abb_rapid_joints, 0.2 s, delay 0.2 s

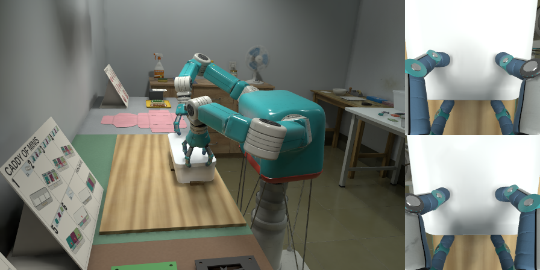R joints 117 62 -96 116 121 -62 114, 398 -114 893, -6 27 -96, 71 -67 -22, 76, tips 0 -44 123, 45 0 123, 0 45 124, -45 0 123. L joints 87 74 -63 122 -68 77 -66, 390 190 887, -4 -31 -95, -67 -69 26, 76, tips 0 45 124, 44 0 123, 0 -45 123, -45 0 123. Torso joints 283. Base. Camera 569 1295 1323, -17 -94 -30, -99 16 5
T_ROB_R: MoveAbsJ [117.1,61.8,-95.6,116.4,120.9,-61.7,113.8], vmax, fine, tool0;
T_ROB_R: g_MoveTo 76.1;
T_ROB_R: Set_thumb [0.0,-44.3,122.8];
T_ROB_R: Set_index [44.6,0.0,123.3];
T_ROB_R: Set_middle [0.0,45.1,123.5];
T_ROB_R: Set_ring [-45.2,0.0,123.3];
T_ROB_L: MoveAbsJ [86.6,74.1,-62.8,122.2,-68.2,77.1,-65.5], vmax, fine, tool0;
T_ROB_L: g_MoveTo 76.4;
T_ROB_L: Set_thumb [0.0,44.7,123.5];
T_ROB_L: Set_index [44.2,0.0,123.0];
T_ROB_L: Set_middle [0.0,-45.1,122.7];
T_ROB_L: Set_ring [-45.2,0.0,123.0];
Set_torso [283.3];
Set_base [0.0,0.0,0.0];

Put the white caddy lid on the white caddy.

T_ROB_R: MoveAbsJ [116.9,61.7,-95.6,116.5,120.7,-61.2,114.0], vmax, fine, tool0;
T_ROB_R: g_MoveTo 61.2;
T_ROB_R: Set_thumb [0.0,-44.5,122.8];
T_ROB_R: Set_index [44.3,0.0,123.4];
T_ROB_R: Set_middle [0.0,40.3,122.5];
T_ROB_R: Set_ring [-38.2,0.0,122.3];
T_ROB_L: MoveAbsJ [86.3,73.9,-62.8,122.3,-68.5,76.6,-65.3], vmax, fine, tool0;
T_ROB_L: g_MoveTo 61.5;
T_ROB_L: Set_thumb [0.0,44.6,123.5];
T_ROB_L: Set_index [44.5,0.0,123.0];
T_ROB_L: Set_middle [0.0,-41.0,123.7];
T_ROB_L: Set_ring [-39.9,0.0,122.9];
Set_base [-0.2,0.0,0.0];
